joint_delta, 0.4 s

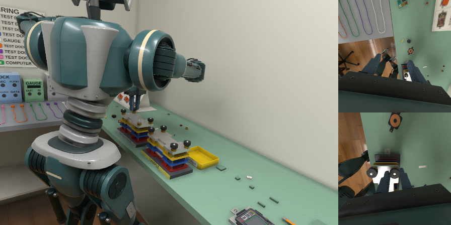R joints 83 8 -94 97 -98 86 16, 382 46 947, 0 0 -100, 96 -29 0, 27. L joints 123 66 -108 112 107 -97 -96, 400 308 1128, 1 1 -100, 64 -77 0, 72. Torso joints 444. Base. Camera -552 -512 1269, 89 35 -29, 39 -91 11

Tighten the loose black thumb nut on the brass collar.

R479501522498484521990473 B500500500
